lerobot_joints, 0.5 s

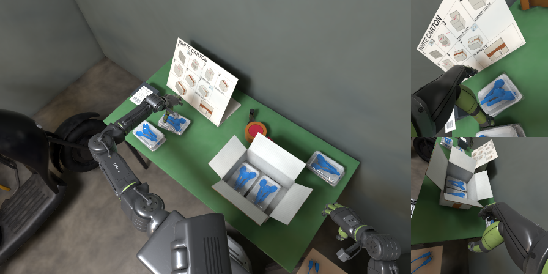R joints 45 67 -28 112 98 -79 -24, 421 -274 269, 0 1 -100, 50 87 1, 71, tips 15 4 124, 21 89 126, 4 90 125, -13 91 122, -28 92 108. L joints 64 81 -77 79 78 -45 6, 480 577 133, -8 12 -99, -99 -9 7, 96, tips 16 20 118, 21 -113 121, 4 -114 121, -13 -115 117, -28 -112 97. Torso joints 451. Base. Camera 47 -91 1311, 32 34 -89, 63 -77 -7
{"right_j1.pos": 45.2, "right_j2.pos": 67.5, "right_j3.pos": -28.2, "right_j4.pos": 112.0, "right_j5.pos": 97.6, "right_j6.pos": -79.2, "right_j7.pos": -24.2, "right_grip.pos": 74, "right_thumb_x.pos": 15.1, "right_thumb_y.pos": 3.7, "right_thumb_z.pos": 124.2, "right_index_x.pos": 20.7, "right_index_y.pos": 89.4, "right_index_z.pos": 125.7, "right_middle_x.pos": 4.4, "right_middle_y.pos": 90.0, "right_middle_z.pos": 125.2, "right_ring_x.pos": -12.7, "right_ring_y.pos": 91.2, "right_ring_z.pos": 121.7, "right_little_x.pos": -27.8, "right_little_y.pos": 92.0, "right_little_z.pos": 108.3, "left_j1.pos": 64.4, "left_j2.pos": 80.8, "left_j3.pos": -77.3, "left_j4.pos": 79.2, "left_j5.pos": 77.5, "left_j6.pos": -44.6, "left_j7.pos": 6.1, "left_grip.pos": 100, "left_thumb_x.pos": 15.6, "left_thumb_y.pos": 19.8, "left_thumb_z.pos": 118.3, "left_index_x.pos": 21.2, "left_index_y.pos": -113.0, "left_index_z.pos": 121.1, "left_middle_x.pos": 3.7, "left_middle_y.pos": -114.0, "left_middle_z.pos": 120.9, "left_ring_x.pos": -12.9, "left_ring_y.pos": -115.0, "left_ring_z.pos": 117.0, "left_little_x.pos": -28.1, "left_little_y.pos": -112.0, "left_little_z.pos": 96.7, "t1.pos": 451.2, "forward.pos": 0.0, "left.pos": 0.0, "turn_left.pos": 0.0}

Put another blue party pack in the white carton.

{"right_j1.pos": 45.2, "right_j2.pos": 67.4, "right_j3.pos": -28.2, "right_j4.pos": 112.0, "right_j5.pos": 97.6, "right_j6.pos": -79.2, "right_j7.pos": -24.2, "right_grip.pos": 75, "right_thumb_x.pos": 15.3, "right_thumb_y.pos": 3.9, "right_thumb_z.pos": 124.1, "right_index_x.pos": 20.7, "right_index_y.pos": 89.6, "right_index_z.pos": 125.6, "right_middle_x.pos": 4.4, "right_middle_y.pos": 90.2, "right_middle_z.pos": 125.2, "right_ring_x.pos": -12.7, "right_ring_y.pos": 91.0, "right_ring_z.pos": 121.7, "right_little_x.pos": -27.9, "right_little_y.pos": 92.7, "right_little_z.pos": 107.6, "left_j1.pos": 58.4, "left_j2.pos": 77.2, "left_j3.pos": -79.1, "left_j4.pos": 72.9, "left_j5.pos": 78.7, "left_j6.pos": -36.3, "left_j7.pos": 4.9, "left_grip.pos": 100, "left_thumb_x.pos": 15.5, "left_thumb_y.pos": 19.8, "left_thumb_z.pos": 118.2, "left_index_x.pos": 20.7, "left_index_y.pos": -116.2, "left_index_z.pos": 118.7, "left_middle_x.pos": 3.8, "left_middle_y.pos": -114.0, "left_middle_z.pos": 120.8, "left_ring_x.pos": -12.8, "left_ring_y.pos": -114.3, "left_ring_z.pos": 117.4, "left_little_x.pos": -28.1, "left_little_y.pos": -112.3, "left_little_z.pos": 97.0, "t1.pos": 451.2, "forward.pos": 0.1, "left.pos": 0.0, "turn_left.pos": 0.0}
